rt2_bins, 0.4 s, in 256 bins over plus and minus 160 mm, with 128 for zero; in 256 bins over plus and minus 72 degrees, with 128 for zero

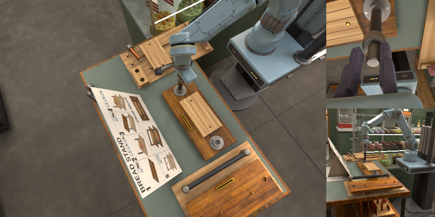R 582 20 171, 0 0 -100, 4 -100 0, 24. Base. Camera 799 329 853, -11 -30 -95, -87 49 -5

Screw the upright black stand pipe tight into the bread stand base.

0 135 131 128 128 128 216 169 128 128 128
